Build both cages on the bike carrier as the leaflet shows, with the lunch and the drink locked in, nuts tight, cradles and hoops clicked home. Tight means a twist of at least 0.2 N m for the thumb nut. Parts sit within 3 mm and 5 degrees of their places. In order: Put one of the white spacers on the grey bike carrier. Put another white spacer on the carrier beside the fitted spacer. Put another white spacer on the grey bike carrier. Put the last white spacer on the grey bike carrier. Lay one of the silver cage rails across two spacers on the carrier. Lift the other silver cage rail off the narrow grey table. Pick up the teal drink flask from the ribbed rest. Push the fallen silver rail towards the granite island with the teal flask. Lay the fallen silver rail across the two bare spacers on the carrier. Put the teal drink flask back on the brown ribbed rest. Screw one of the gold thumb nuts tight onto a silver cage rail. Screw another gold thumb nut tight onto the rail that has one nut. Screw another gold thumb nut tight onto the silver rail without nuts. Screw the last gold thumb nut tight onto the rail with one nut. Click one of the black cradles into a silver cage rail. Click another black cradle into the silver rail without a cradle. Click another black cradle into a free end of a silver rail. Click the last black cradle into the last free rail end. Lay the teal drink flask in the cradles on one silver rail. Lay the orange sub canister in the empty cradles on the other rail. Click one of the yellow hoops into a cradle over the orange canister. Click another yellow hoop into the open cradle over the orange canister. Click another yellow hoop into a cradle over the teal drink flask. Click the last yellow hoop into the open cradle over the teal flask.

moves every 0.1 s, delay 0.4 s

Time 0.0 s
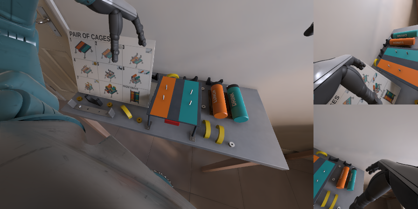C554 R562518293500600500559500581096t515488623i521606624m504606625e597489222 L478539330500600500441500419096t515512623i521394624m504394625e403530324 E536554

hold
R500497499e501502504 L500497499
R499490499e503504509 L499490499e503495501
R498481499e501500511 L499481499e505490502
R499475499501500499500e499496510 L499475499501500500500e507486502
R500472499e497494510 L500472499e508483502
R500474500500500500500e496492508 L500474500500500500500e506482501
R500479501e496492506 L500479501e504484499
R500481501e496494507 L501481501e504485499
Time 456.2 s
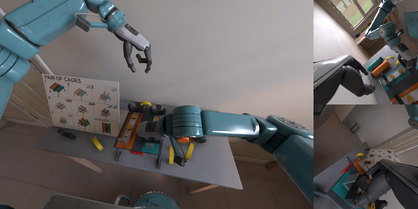C547 R491599300502596527402496519056t515496625i515589628m506546563e585568285 L483547340500600500400500510019t516478624i516430625m507457574e409524303 E508547

Rt500499500i500502500
R500500500t500498500i500502500
R500494500t500498500
R500488500t500501500i500510497m500498512e499490505
R499486500t500513503i500496501m500498510
R500488500t501528503i501480501m500499506
R500493499t500501500i500499500m500500503
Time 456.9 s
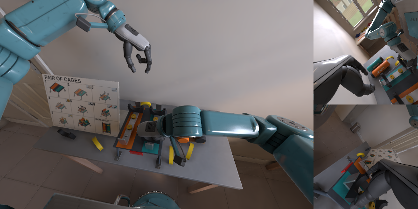C547 R491599300502596527402497519062t515492624i515592627m506546563e585567285 L483548340500600500400500510019t516478624i516430625m507457574e408524303 E508547

Rt500498499i500502499m500500501
Rt501494499m500500501
Rt501500500i500504499m500500498
Rt500503501i500502499m500500497
Rt500504501i500501499m500500497
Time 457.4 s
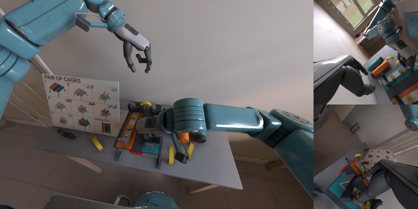C547 R491593300502596527402497519045t514503626i516583629m506543572e584563287 L483547340500600500400500510019t516478624i516430625m507457574e408524303 E508547

R504495500t500504501i500501500m500500497 L494501498t499506500i499493500
R510487499499500500500t500501500i500504499 L483501494t499512500i499487500
R521482498498500500500t500498500i500506499m500500499 L470506490500501500500t499517500i499483500
R535483496496500500500t500498500i500504499 L459515486t500519500i500482500
R546487495495500500500t500501500i500503499 L454522485500502500500t500519500i500482500
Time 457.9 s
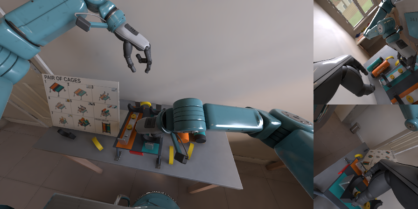C547 R491593300502596527402497519048t515501626i516585629m506544570e585563287 L483547340500600500400500510019t516478624i516429625m507457574e408524303 E508547

R549491495494500501500i500501499 L454525484t500515500i500486500e462514473
R550494495494500501500t500504500i500501499 L454527485499502500500
R551496495494500500500t500504500i500500499 L454527485499502500500
R551498495494500500500t500504500i500500499 L454528486499502501500
R551499496494500500500t500504501i500500499m500500499 L454528486500503501500
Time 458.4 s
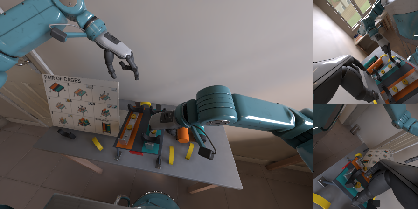C547 R508585298502598521402497519047t515502627i516585629m506544569e603558278 L464554334500600500401500512057t515502624i515403626m507457574e390531292 E508547

R551500496494500500500t500504501i500500499 L454529487500503500500
R550499497494500500500t500504500i500501499m500501498 L455530488500503500500
R550498498494500500500t500505497i499503496m500499504 L455530489500503501500
R550498498494500500500t500497497i499510496 L455530489500503501500
R543498499495500500500t500490497i499515496 L455530490499503500500
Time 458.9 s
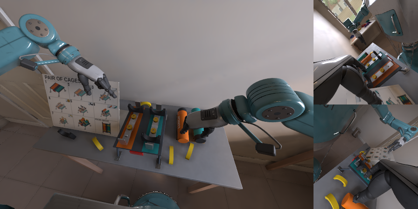C547 R535584295500599511402498519038t515508627i516578629m506544568e624553256 L439570326500600500401500516064t515508624i515401626m507457574e375538275 E508547

R532498500496500499500t500483499i500519499m500501504 L455531491499503500500
R520498500t500485500i500515500 L454532493500503501500
R509499500 L455532494500503501500
L455532496500503501500
L455532498500503501500
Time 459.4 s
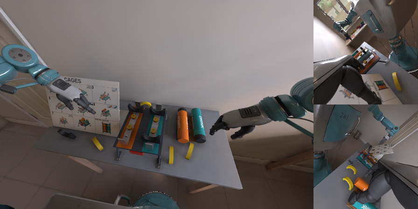C547 R560583294499600502402499519044t515506625i515588626m506543572e631548239 L415586320501600500402501521064t515508624i515401626m507457574e368541262 E508547

L456533499500503500500
L457534500
L464531501501502501500
L475526502
L486518501
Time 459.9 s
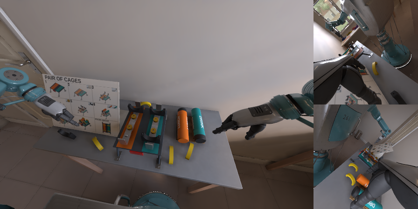C547 R564583294500600500402500519063t515493625i515600626m506544574e632548238 L390603317500600500404501526064t515508624i515401626m507457574e368543259 E508547

hold
L499501500
hold
hold
hold
